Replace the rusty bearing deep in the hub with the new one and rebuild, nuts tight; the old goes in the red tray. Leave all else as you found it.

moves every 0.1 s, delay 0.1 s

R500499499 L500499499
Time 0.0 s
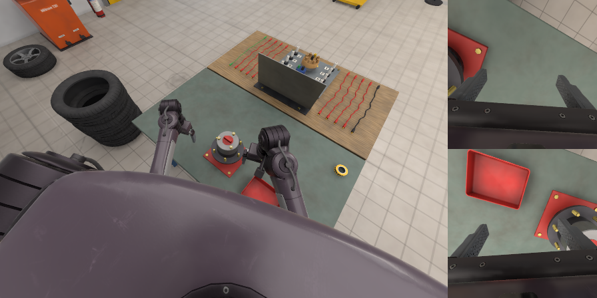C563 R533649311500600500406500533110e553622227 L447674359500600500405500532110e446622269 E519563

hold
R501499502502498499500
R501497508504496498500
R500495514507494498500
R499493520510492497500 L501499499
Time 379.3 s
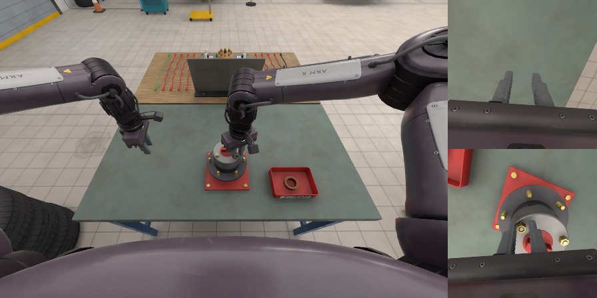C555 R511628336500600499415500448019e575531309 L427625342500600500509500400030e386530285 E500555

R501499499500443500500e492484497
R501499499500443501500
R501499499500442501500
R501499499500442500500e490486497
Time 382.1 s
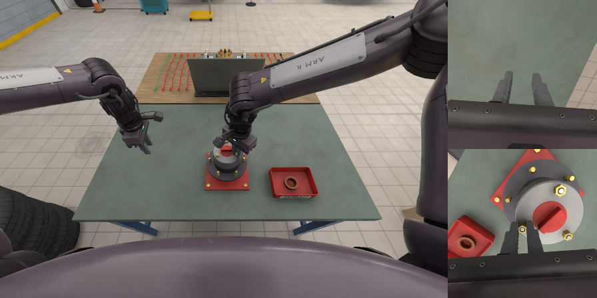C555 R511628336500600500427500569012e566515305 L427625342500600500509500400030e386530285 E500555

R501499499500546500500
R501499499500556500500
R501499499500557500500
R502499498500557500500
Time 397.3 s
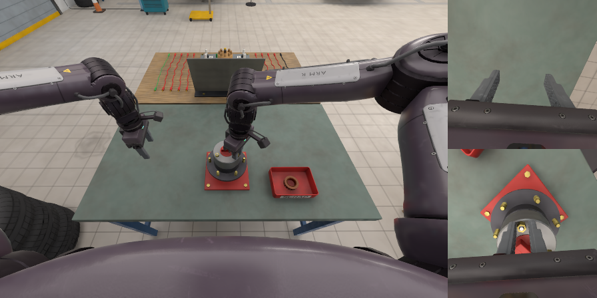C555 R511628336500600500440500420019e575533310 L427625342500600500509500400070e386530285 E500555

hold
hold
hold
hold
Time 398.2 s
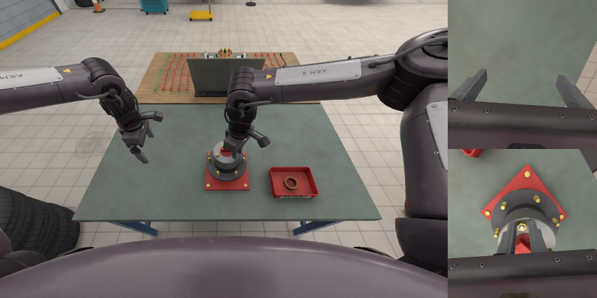C555 R511626336500600500440500420019e575530309 L427625341500600500509500400110e386530285 E500555

R512481499500494500500e508487493
R527487500500492500500e520491490
R541493501500490500540e530495487
R552499502499488500540e537498483
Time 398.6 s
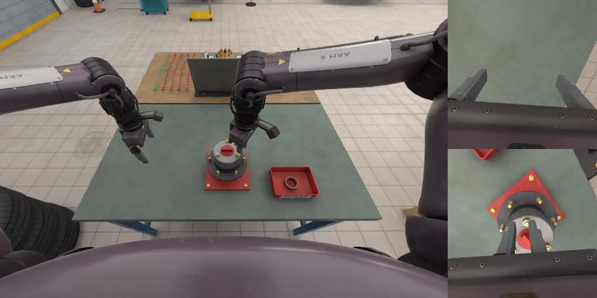C555 R517618336500600500446500416019e580524305 L427625342500600500509500400110e386530285 E500555

R557503502499488500540e538500480
R558505501500489500540e536502478
R557507501500489500540e533504478
R556508501500489500540e530506478
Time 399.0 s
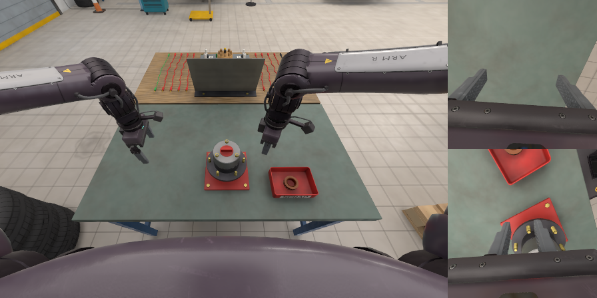C555 R540619337500600500462500408043e596523296 L427625342500600500509500400110e385530285 E500555

R556509502500489500540e526505478 L500500499
R554509502500489500538
R550509501500489499500
R539507500501489499500
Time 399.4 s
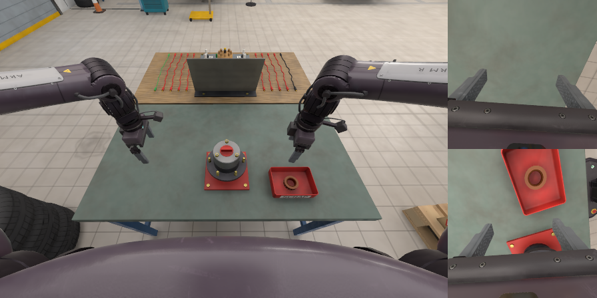C555 R564623339499600499478499402101e609526285 L427625342500600500509500400110e385531285 E500555

R526504500501490500500e510511492
R513502500500494500500e505509498
hold
hold
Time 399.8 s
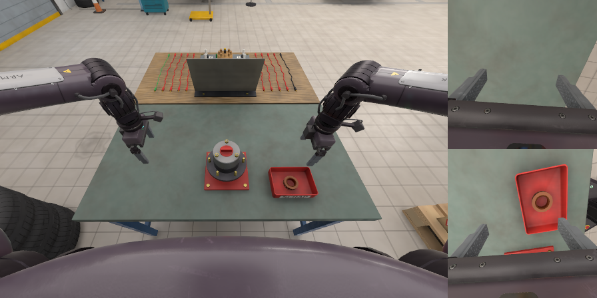C555 R577626339499600500491500400110e614530280 L427626342500600500509500400110e385531285 E500555

hold
hold
hold
hold
R499498499
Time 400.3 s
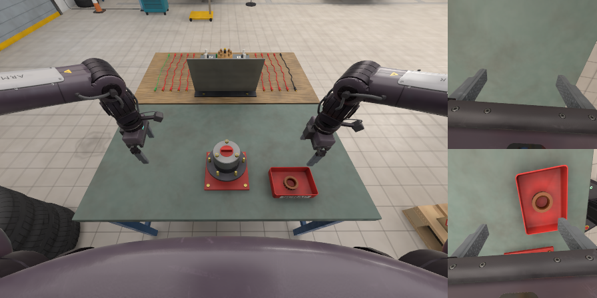C555 R577626339500600500492500400110e614530280 L427626342500600500509500400110e385531285 E500555

hold
hold
hold
hold
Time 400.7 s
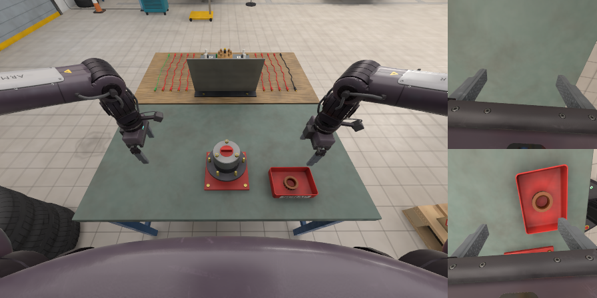C555 R576626339500600500491500400110e614530280 L427626342500600500509500400110e385531285 E500555

hold
hold
hold
hold
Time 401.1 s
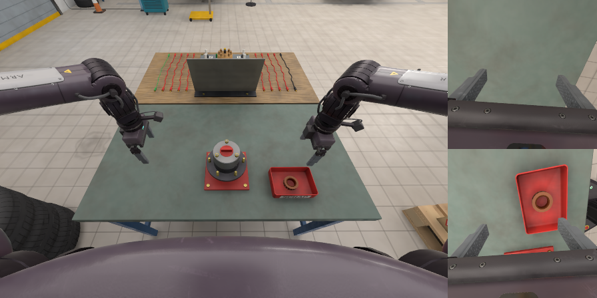C555 R576626339500600500491500400110e614530280 L427626342500600500509500400110e385531285 E500555

hold
hold
hold
hold
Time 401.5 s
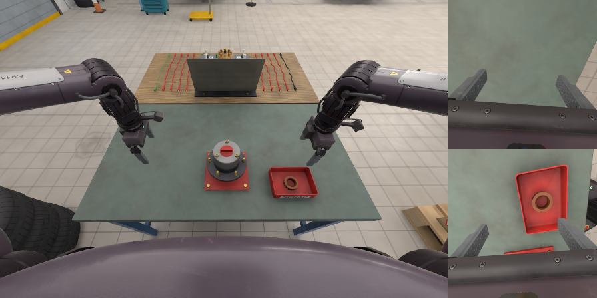C555 R576626339500600500491500400110e614530280 L427626342500600500509500400110e385531285 E500555

done
